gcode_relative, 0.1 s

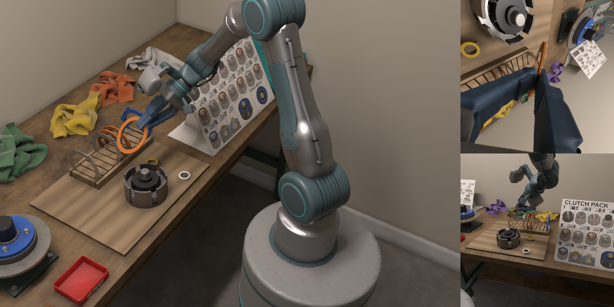R 567 94 217, 23 71 -66, 7 67 74, 3. Base. Camera -407 745 1108, 52 -55 -65, -69 -72 5

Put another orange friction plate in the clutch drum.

G91 G1 X-19.2 Y1.9 Z-8.1 A6.0 B-0.4 C-3.1 S0.0
